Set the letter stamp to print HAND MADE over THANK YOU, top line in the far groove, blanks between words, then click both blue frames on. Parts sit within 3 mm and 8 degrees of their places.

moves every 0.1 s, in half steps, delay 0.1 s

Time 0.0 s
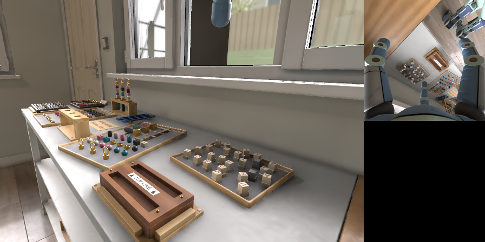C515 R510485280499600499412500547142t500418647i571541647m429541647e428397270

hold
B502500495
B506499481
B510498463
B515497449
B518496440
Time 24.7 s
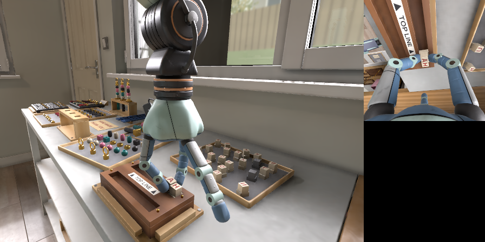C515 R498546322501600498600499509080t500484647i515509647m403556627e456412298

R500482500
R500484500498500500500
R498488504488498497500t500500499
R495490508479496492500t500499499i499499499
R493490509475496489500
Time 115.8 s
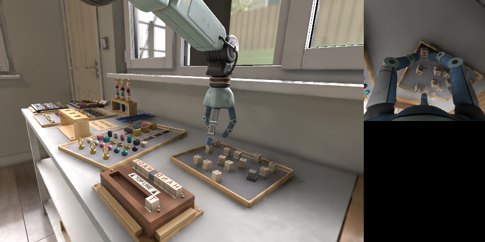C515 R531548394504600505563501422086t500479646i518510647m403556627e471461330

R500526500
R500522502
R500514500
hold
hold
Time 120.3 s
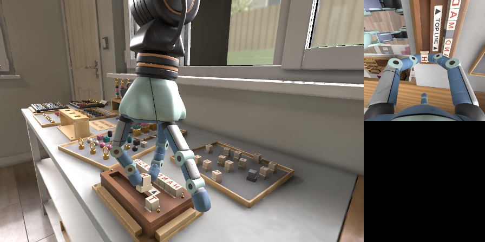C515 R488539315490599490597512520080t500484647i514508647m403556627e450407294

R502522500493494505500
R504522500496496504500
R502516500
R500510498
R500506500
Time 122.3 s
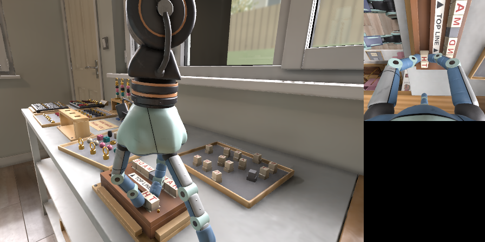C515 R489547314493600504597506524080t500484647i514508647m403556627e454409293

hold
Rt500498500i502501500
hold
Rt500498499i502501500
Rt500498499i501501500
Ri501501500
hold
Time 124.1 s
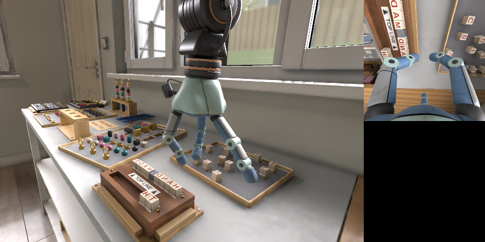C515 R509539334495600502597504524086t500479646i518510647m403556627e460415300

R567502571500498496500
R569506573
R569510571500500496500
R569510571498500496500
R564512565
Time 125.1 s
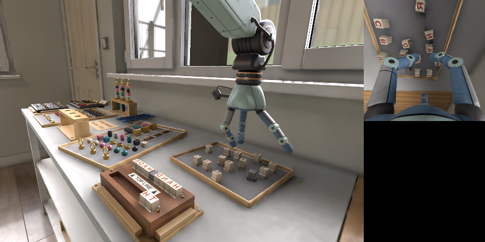C515 R542544368499600500597501526086t500479646i518510647m403556627e478452319

R506508505
hold
hold
R500500500
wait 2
R498510502
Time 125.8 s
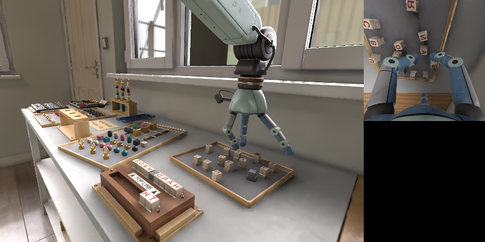C515 R544546370500600500597500526086t500479646i518510647m403556627e479456320

R498520502
R498524502
R500522500
R500518500
R500512500
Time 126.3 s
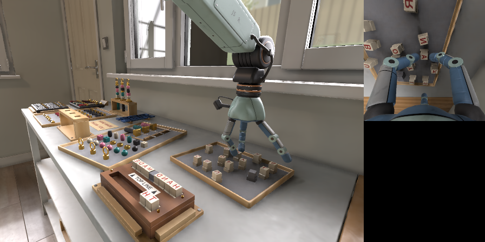C515 R543552370500600500597500526086t500479646i518510647m403556627e479458320

R500506500
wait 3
Rt500502501i498499501
hold
Ri498499500
Rt500504500i497499500
Rt500504499i497498499
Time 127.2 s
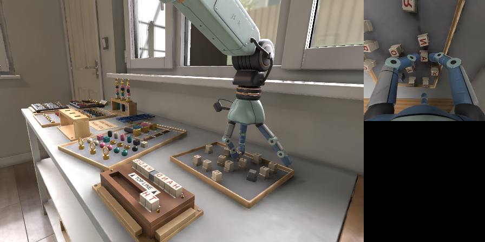C515 R543553370500600500597500526084t500481647i516509648m403556627e479459320

hold
Ri498499499
Rt500503500i497498499
Rt500503499i496498498
Rt500503499i497497498
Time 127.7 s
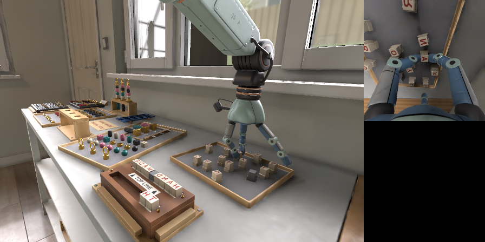C515 R543553370500600500597500526081t500484647i514509647m403556627e479459320

Ri497496498
Ri498495499
R500498500
R500484500
R496466498
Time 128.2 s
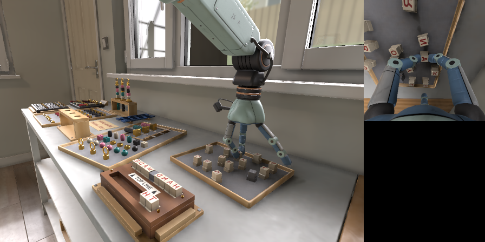C515 R543553370500600500597500526080t500485647i514508647m403556627e479459320

R483454486498500500500
R469448473496500502500
R448456455494502503500
R434470439492502503500
R425478432
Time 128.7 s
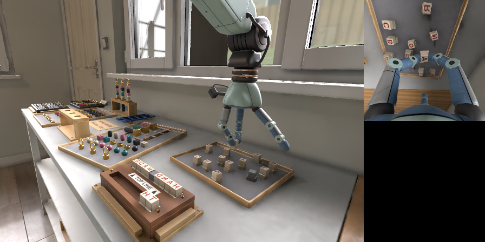C515 R536542364499600498597502525080t500484647i514508647m403556627e474444317

R422484434494502503500
R423488432494502503500
R423492432494500503500
R423494430494500503500
R423494432492502503500
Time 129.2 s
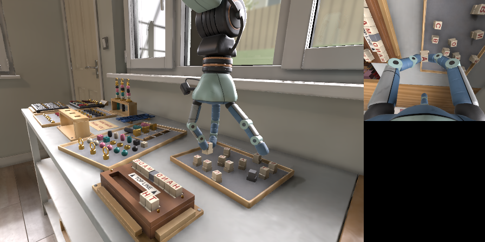C515 R516537346498600493597504524080t500484647i514508647m403556627e462422308

R423498432492502503500
R426500434494500503500
R432502439494500503500
R439504446494502503500
R450508457494502503500
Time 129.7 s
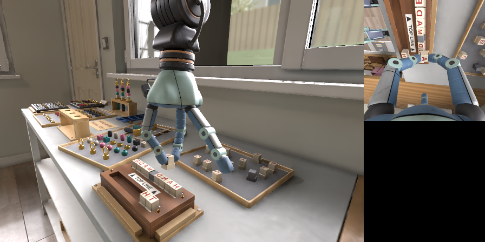C515 R495537327496599487597507523080t500484647i514508647m403556627e452410300

R461508466
R474508477496500502500
R483510486
R493508493498500502500
hold
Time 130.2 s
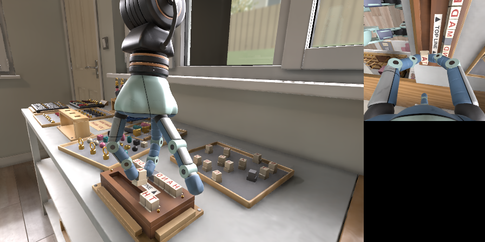C515 R486539318494598484597509522080t500484647i514508647m403556627e448407297

R500500500
hold
hold
R502510500500502500500
R502520498500504498500
R502520498500504498500
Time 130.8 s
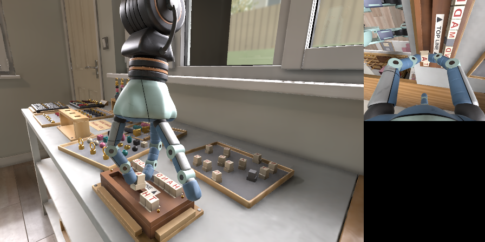C515 R485541318494598483597510521080t500484647i514508647m403556627e449408298

R502516498
R500510500
R500506500
R502504502
R504504502
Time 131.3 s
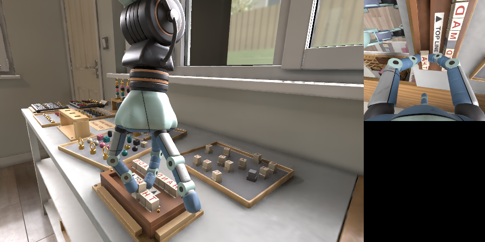C515 R486544318494598483598509520080t500484647i514508647m403556627e451410299

R504504502
R502504500500500498500
R498506496507500493500
R495506491513500487500
R499506490517500488500
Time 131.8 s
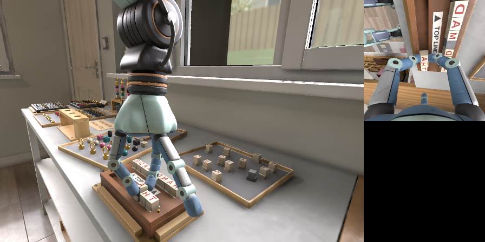C515 R486545318498599487598505520080t500484647i514508647m403556627e451410299

R501506490517500492500
R503504492514500499500
R502504496512500505500
R502504498
R502502498502500502500
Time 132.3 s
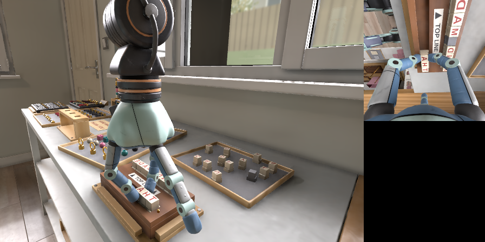C515 R486547316500600500598500520080t500484647i515507647m403556627e451408295

hold
hold
Rt500498500i502501500
hold
hold
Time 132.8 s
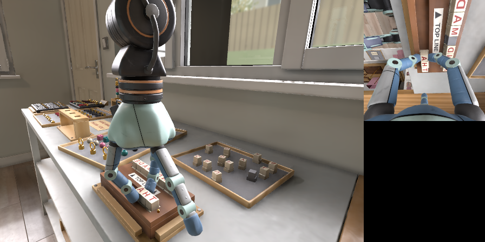C515 R486547316499600500598501520082t500482647i516508647m403556627e451408295

Rt500498500i502501500
hold
Rt500497500i502501500
hold
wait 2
R500484502
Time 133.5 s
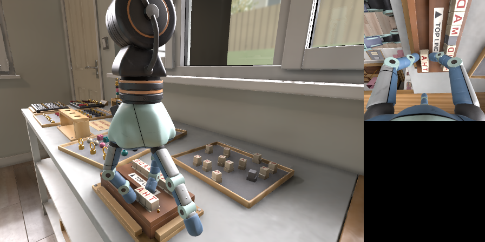C515 R486547316499600500598501520086t500479647i518509647m403556627e451408295

R503470506
R520468524500494500500i500501500
R540474546500490500500
R556482564500488500500
R565488575500488500500
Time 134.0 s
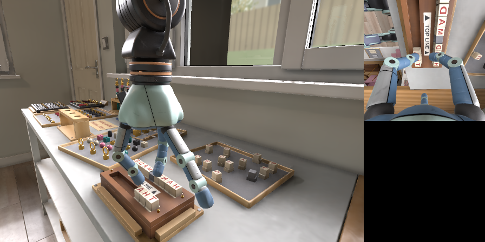C515 R491541321500600500597500524086t500479647i518510647m403556627e449407295

R564494579500490500500
R565498577500492500500
R567500577502490498500
R566502579502490498500
R565504577502492498500
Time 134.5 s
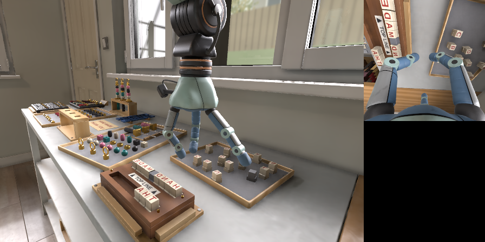C515 R509539343499600500594501533087t500479647i518510647m403556627e458417304

R565506577500492498500
R565508577500490498500
R563510575502490500500
R559512568502490500500
R550514559502492498500
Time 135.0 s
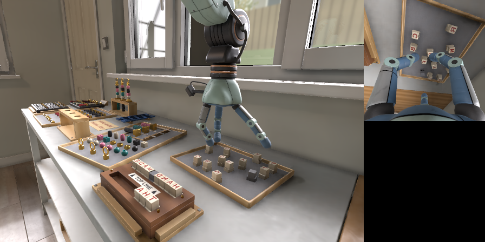C515 R526541364499600499591501541087t500479647i518510647m403556627e469435316

R541516548502492498500
R532518537500492498500
R522518524
R511516513502498498500
R504508504
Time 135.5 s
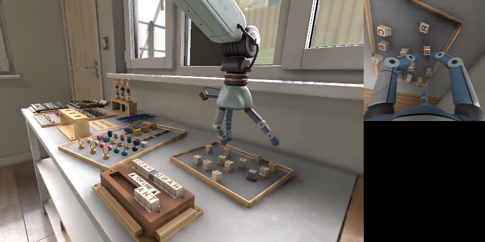C515 R536545376500600499588501547087t500479647i518510647m403556627e475453323

R502502500
hold
hold
hold
R502508500
R502518500
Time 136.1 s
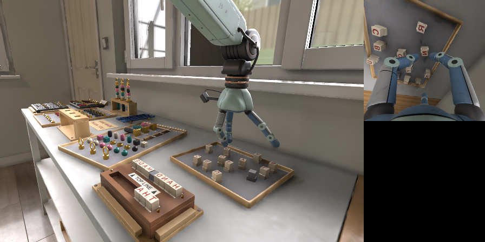C515 R537547376500600500588500548087t500479647i518510647m403556627e475454323

R502524500
R500524500
R500520500
R500512500
R500506500
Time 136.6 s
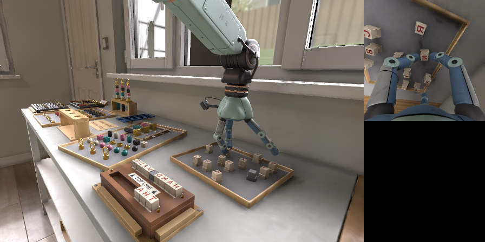C515 R537552377500600500588500548087t500479647i518510647m403556627e476457323

hold
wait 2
Rt500503500i498499500
hold
Rt500503500i498499500
Rt500504500i497499500
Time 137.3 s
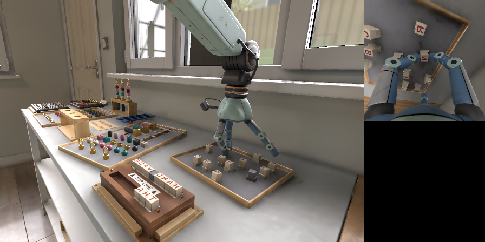C515 R537553376500600500588500548084t500481647i517509647m403556627e476458323

hold
hold
Rt500502499i497498499
Rt500502498i496497498
hold
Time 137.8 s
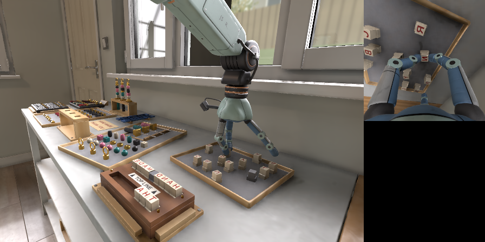C515 R537553376500600500588500548080t500484647i515509647m403556627e476458323

Ri497497498
Ri497496498
Rt500502500
R500498500
R500484500
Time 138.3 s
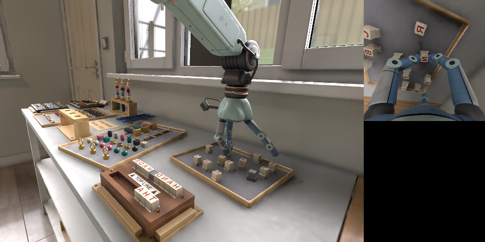C515 R537553376500600500588500548080t500484647i514508647m403556627e476458323

R498468498
R485452486498502500500
R469448471496506502500
R451456451494508501500
R436468435492510501500
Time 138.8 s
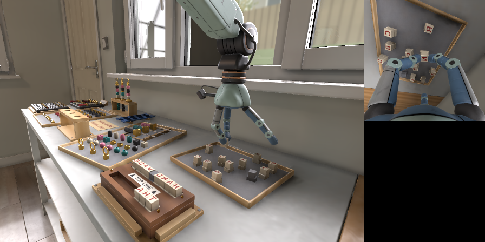C515 R533542372500600499589501545080t500484647i514508647m403556627e473448321

R429478428492510503500
R429484428494508503500
R429488428494508503500
R425490426494508501500
R425494426494508501500
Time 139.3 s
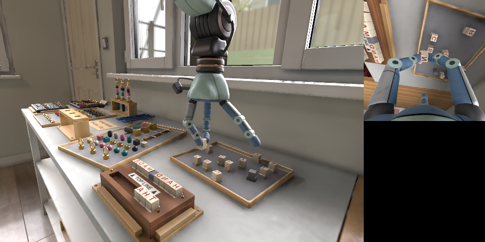C515 R513537352498600493593504538080t500484647i514508647m403556627e463425312

R427496428494508503500
R427498426494508503500
R429500428494508501500
R434502435492508501500
R442504442492506503500
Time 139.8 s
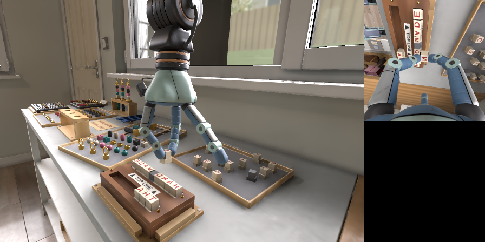C515 R493537332497599489595506530080t500484647i514508647m403556627e452411302

R454506455494506501500
R463508464496506502500
R474510475496504502500
R486510484
R494506495498502502500
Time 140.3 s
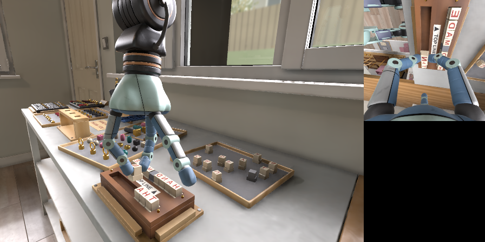C515 R483539321496599484596508526080t500484647i514508647m403556627e447407298

hold
R500500500500500500500
hold
hold
hold
R502510500498496504500
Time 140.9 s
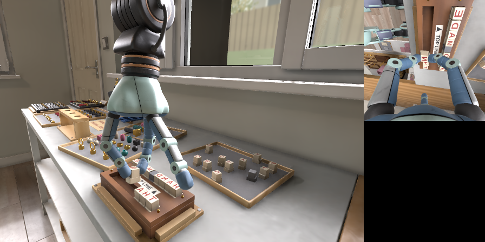C515 R483539321495599484596509525080t500484647i514508647m403556627e447407298

R504520502493494505500
R504522502493496505500
R502516500
R500510498
R500506498
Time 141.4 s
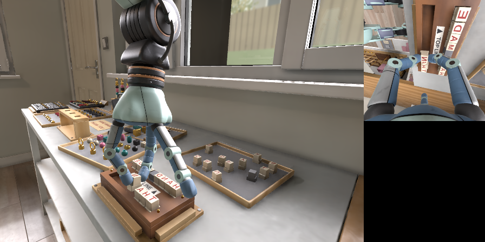C515 R483543321492598480595513528080t500484647i514508647m403556627e450410301

R502504502
R502504502
R502504502
R502504500502500498500
R498506496509500493500
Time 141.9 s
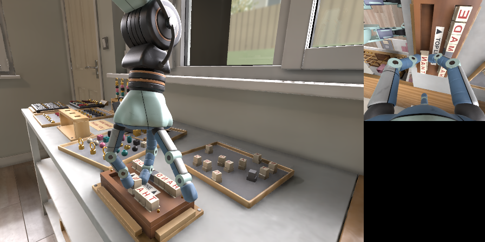C515 R483544321493598480595513527080t500484647i514508647m403556627e451411302

R497506492513500487500
R499506490517500488500
R503504490517500492500
R503504492514500499500
R502504496512500505500
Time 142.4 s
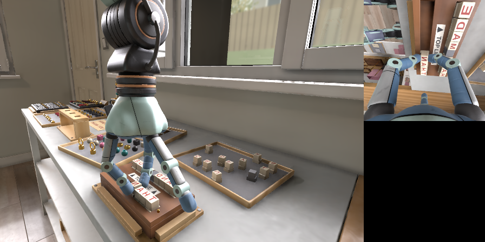C515 R484546320501600492596502528080t500484647i514508647m403556627e449408298

hold
hold
R500500500
hold
Rt500498500i502501500
hold
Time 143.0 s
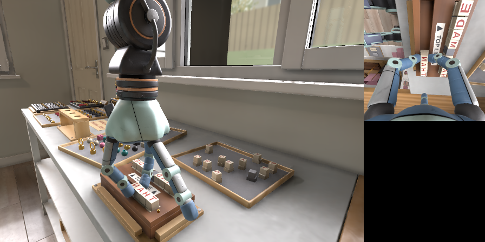C515 R484547319498600497596502528080t500484647i514508647m403556627e450408297

hold
Rt500498500i502501500
Ri502501500
Rt500498500i502501500
Rt500498500
Ri501501500
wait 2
R502484500500502500500
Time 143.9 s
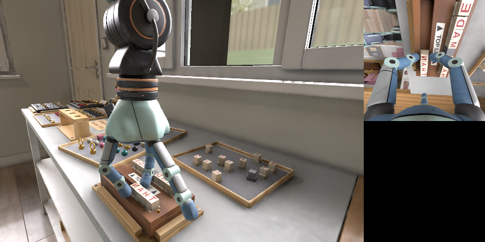C515 R484547319498600497596502528087t500479647i518510647m403556627e450408297

R508468505500508500500
R524468517502526500500
R543478529502546498500
R568484543500558498500
R585488555500562498500
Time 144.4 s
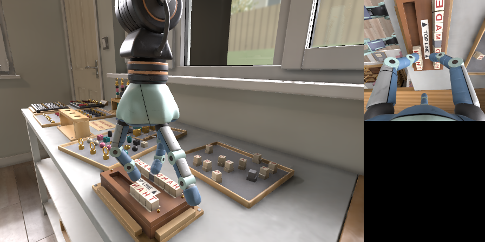C515 R489541323499600499600502509087t500479647i518510647m403556627e449407296

R592492560500562498500
R594496562502558496500
R594500564502554496500
R594502564502552498500
R592504564502550498500
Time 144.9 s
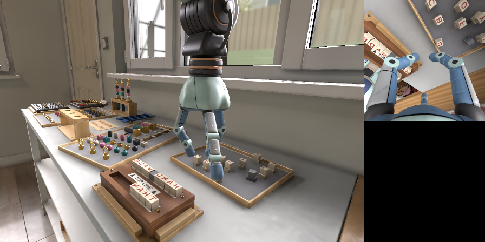C515 R514539339500600499589500454087t500479647i518510647m403556627e461418303

R594506564502552496500
R592510564504554496500
R590512563504554496500
R580514558504554498500
R567516549504552498500
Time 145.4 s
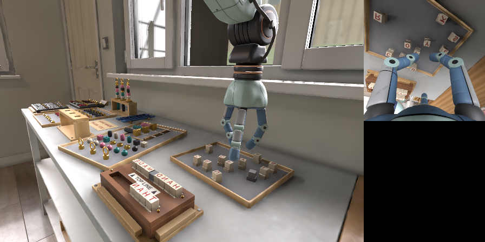C515 R539541357501600500556500417087t500479647i518510647m403556627e475439312

R550518537502544496500
R537518528502534496500
R524516519502522498500
R515516512502512500500
R508510505502506500500
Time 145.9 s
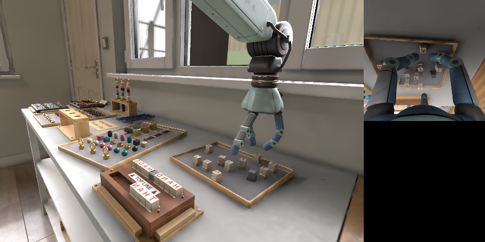C515 R552545367502600501522501402087t500479647i518510647m403556627e482460317

hold
R500498500500500498500
hold
hold
hold
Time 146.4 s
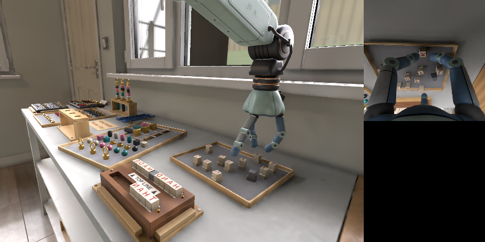C515 R553546367503600502519501402087t500479647i518510647m403556627e483461318

R496508502498500504500
R492516501495500506500
R494522501498500504500
R498526500
R500520500
